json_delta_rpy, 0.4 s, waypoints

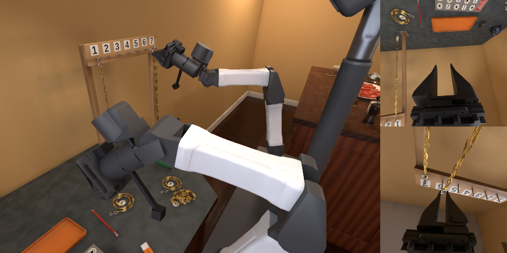R 598 -134 1317, 91 6 40, 2 98 -19, 13. L 371 361 1111, 76 14 -63, -15 99 4, 32. Camera 30 572 1497, 42 -76 -50, -86 -50 4

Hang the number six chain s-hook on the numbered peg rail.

{"right": {"position": {"x": 4.7, "y": -0.6, "z": -0.3}, "rotation": {"roll": 0.2, "pitch": -0.2, "yaw": -0.4}, "grip": 0.13}, "left": {"position": {"x": 0.0, "y": 0.0, "z": 0.1}, "rotation": {"roll": 0.1, "pitch": -0.1, "yaw": -0.1}}}
